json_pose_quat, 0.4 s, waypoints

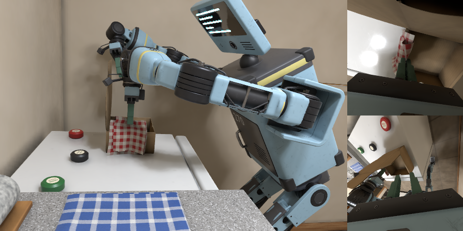R 610 -256 1100, -15 50 -85, -23 -86 -46, 25. L 561 34 966, 1 12 -99, 0 -99 -12, 3. Base. Camera 576 923 1225, -18 -95 -25, -98 16 9
{"right": {"position": [0.610, -0.256, 1.100], "rotation": [0.252, -0.958, 0.091, 0.102], "gripper": 0.025}, "left": {"position": [0.561, 0.034, 0.966], "rotation": [0.060, -0.998, -0.001, -0.003], "gripper": 0.003}, "base": [0.000, 0.000, 0.000]}

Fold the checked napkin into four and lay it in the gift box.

{"right": {"position": [0.611, -0.255, 1.100]}, "left": {"position": [0.563, -0.017, 0.926], "rotation": [0.033, -0.999, 0.000, -0.003], "gripper": 0.004}, "base": [-0.001, 0.000, 0.000]}
